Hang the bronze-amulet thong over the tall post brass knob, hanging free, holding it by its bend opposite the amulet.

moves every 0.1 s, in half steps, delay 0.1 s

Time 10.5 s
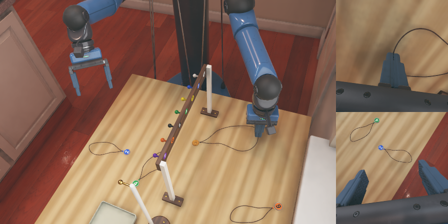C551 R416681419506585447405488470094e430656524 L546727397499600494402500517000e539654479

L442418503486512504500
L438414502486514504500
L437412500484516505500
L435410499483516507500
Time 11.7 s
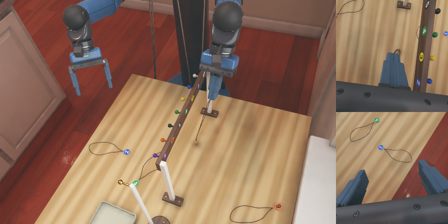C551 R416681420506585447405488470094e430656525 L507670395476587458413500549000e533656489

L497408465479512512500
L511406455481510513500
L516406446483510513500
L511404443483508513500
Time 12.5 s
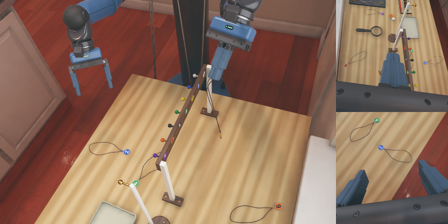C551 R416681420506585447405488470094e430656525 L506627374455568442421500561000e534646462

L458406461489506509500
L455410459489506507500
L450416460491506508500
L441428461494506506500
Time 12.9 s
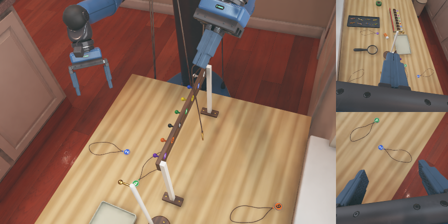C551 R416681420506585447405488470094e430656525 L496608364449561439423500564000e531636447

L431440462494504504500
L423458465495504503500
L415474471497504503500
L409494475497504503500
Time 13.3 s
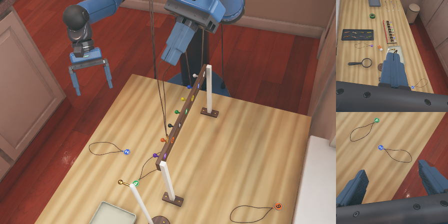C551 R416681420506585447405488470094e430656525 L479598356445558440426500567000e522628439

L408514477497502503500
L412532481
L417548482497500501500
L424564482497500501500
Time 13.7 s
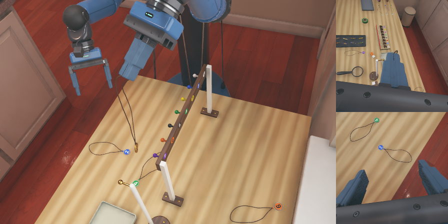C551 R416681420506585447405488470094e430656525 L460604352443556439427500568000e513627441

L428576482
L433582479
L440588478497498501500
L446592478
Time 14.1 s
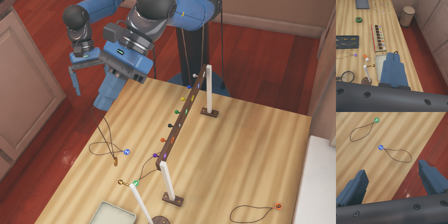C551 R416681420506585447405488470094e430656525 L444621347443555439427500568000e507629445

L451596477499496502500
L459594478
L467592480497498501500
L474584483497496501500
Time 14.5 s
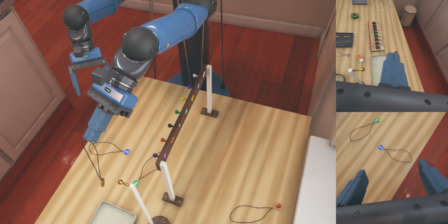C551 R416681420506585447405488470094e430656525 L435641341444554437425499567000e505629446

L479576487
L485564489498498499500
L491550490498498499500
L495526496
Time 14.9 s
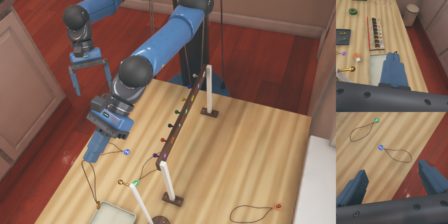C551 R416681420506585447405488470094e430656525 L431655339445553436424500565000e502627446

hold
hold
hold
hold
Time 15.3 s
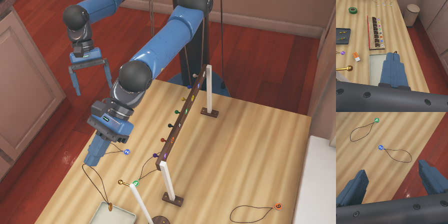C551 R416681420506585447405488470094e430656525 L430656339445553436424500565000e502627446

hold
hold
hold
hold
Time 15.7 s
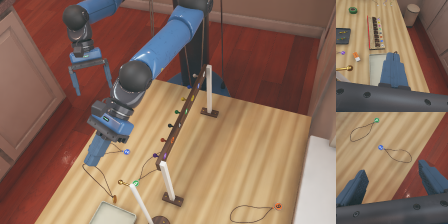C551 R416681420506585447405488470094e430656525 L430656338445553436424500565000e502627446

hold
hold
hold
hold
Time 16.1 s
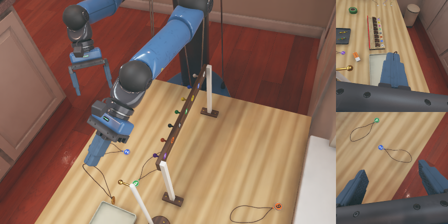C551 R416681420506585447405488470094e430656525 L430656339445553436424500565000e502627446

hold
hold
hold
hold
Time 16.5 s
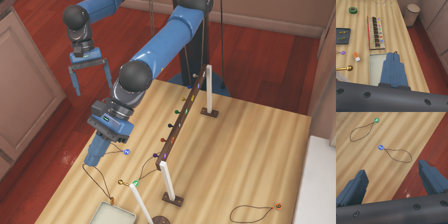C551 R416681420506585447405488470094e430656525 L430656339445553436424500565000e502627446

hold
hold
hold
hold
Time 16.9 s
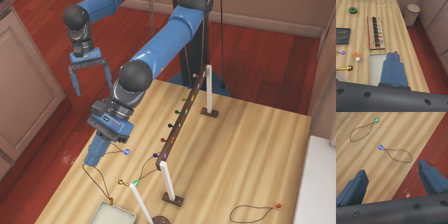C551 R416681420506585447405488470094e430656525 L430656338445553436424500565000e502627446

hold
hold
hold
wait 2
L511500493
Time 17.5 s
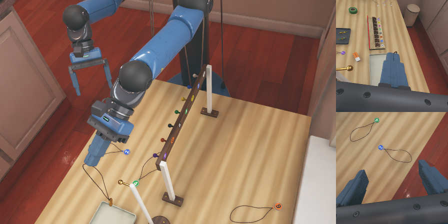C551 R416681420506585447405488470094e430656525 L430656339445553436424500565000e502627446

L523500487499498502500
L536498481
L543498479500500500500
L544498477
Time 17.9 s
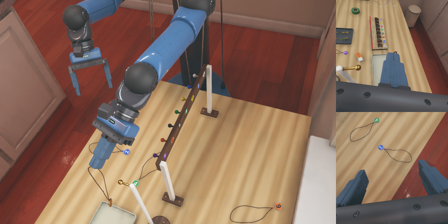C551 R416681420506585447405488470094e430656525 L436656335445553435423500564000e506627444

L544500477
L546500477
L542500481
L540500482
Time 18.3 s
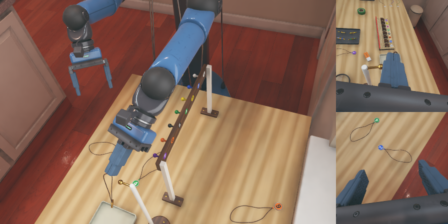C551 R416681420506585447405488470094e430656525 L446656330445553435424500564000e510627442

L537500485
L529504495
L519510506
L516518516
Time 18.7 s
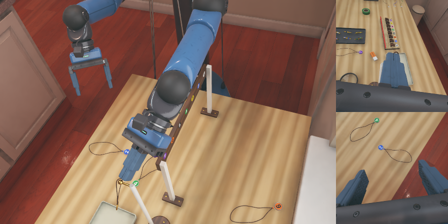C551 R416681420506585447405488470094e430656525 L453657328445553435424500565000e513628442

L514524522
L506528519
L501528511
L498524506
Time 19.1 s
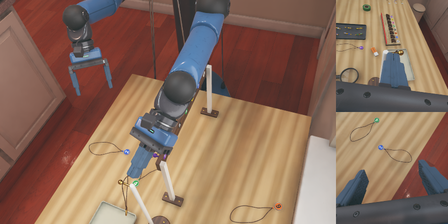C551 R416681420506585447405488470094e430656525 L455662332445553435424500564000e515632445

L497516503
L499508502
hold
hold
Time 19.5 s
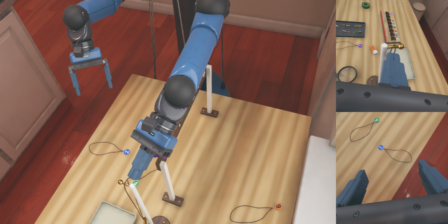C551 R416681420506585447405488470094e430656525 L455666332445553435424500564000e515632446

hold
L500500500500500500514
hold
hold
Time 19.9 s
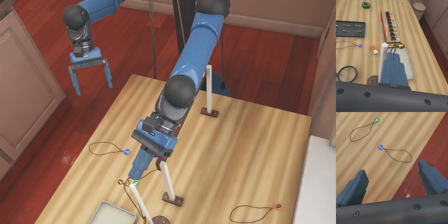C551 R416681420506585447405488470094e430656525 L455666332445553435424500564000e515632446

hold
hold
hold
hold
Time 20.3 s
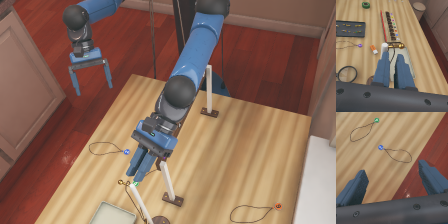C551 R416681420506585447405488470094e430656525 L455666332445553435424500564014e515632446

L506492508
L513480519500500500540
L514468534500500500540
L512452546500500500540
